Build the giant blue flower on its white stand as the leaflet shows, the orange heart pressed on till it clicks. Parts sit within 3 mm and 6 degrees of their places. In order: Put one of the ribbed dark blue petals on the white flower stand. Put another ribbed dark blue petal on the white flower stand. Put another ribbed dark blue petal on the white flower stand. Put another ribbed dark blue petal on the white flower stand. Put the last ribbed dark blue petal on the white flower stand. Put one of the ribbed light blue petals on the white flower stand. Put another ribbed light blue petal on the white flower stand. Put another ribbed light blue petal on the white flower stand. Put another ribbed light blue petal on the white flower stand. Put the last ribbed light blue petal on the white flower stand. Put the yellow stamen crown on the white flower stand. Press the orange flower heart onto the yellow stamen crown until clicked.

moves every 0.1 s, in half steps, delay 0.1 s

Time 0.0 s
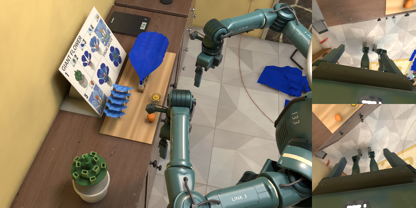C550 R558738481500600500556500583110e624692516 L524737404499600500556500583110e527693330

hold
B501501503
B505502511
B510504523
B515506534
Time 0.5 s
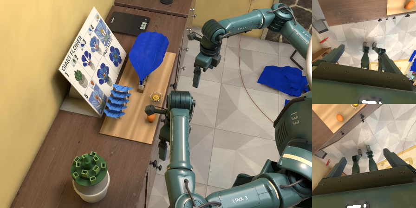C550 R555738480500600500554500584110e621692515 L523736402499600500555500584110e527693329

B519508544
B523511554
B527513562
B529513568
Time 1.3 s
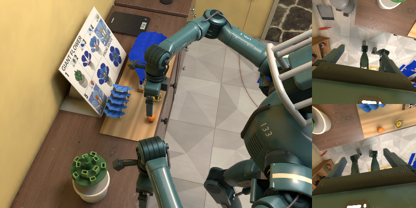C550 R506738444500600500521500598110e559692502 L504736360499600500521500598110e534693295

B533516578
B532515575
B529514569
B526513563
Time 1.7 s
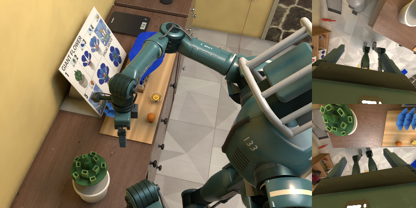C550 R483738413500600500498500600110e521692482 L500737331499600500498500600110e544693274

B523511555
B520508547
B516506537
B511505525
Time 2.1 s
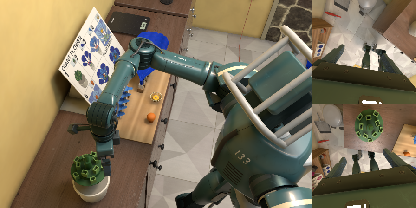C550 R472738389500600501482499598110e497692461 L502737310499600500482500598110e555693261

B506503514
hold
hold
hold
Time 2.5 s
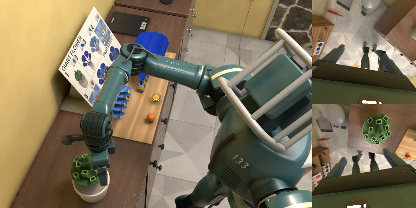C550 R470738383500600501478500598110e490692454 L503737306499600500479500598110e559693257

hold
hold
hold
R501500499499502499500
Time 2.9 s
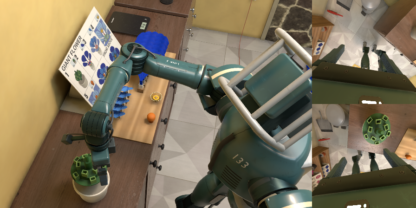C550 R470738383500600500478500598110e490692455 L503737306499600500479500598110e559693258

R505500493496504498500
R507502486492506497500
R510502481488510495500e502498509
R513500475482514492500e502496509
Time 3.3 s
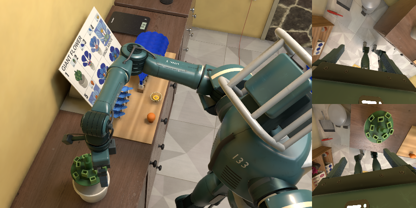C550 R471738381502600496482504598110e490693455 L503737306499600500479500598110e559693257

R519498470478516490500e502502511
R522496465475520487500e501508510
R524494460473524484500e503504516
R527488455472526480500e503504516
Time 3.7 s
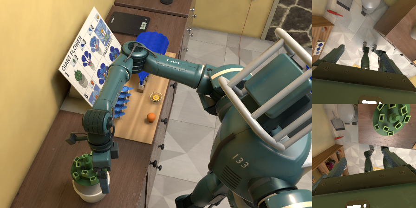C550 R475737374508597479497521598110e491693457 L503737306499600500479500598110e559693257

R527482452469530477500e503504516
R530474449466534471500e504508520
R529468448464538465500e506506522
R526458448463542461500e506506522
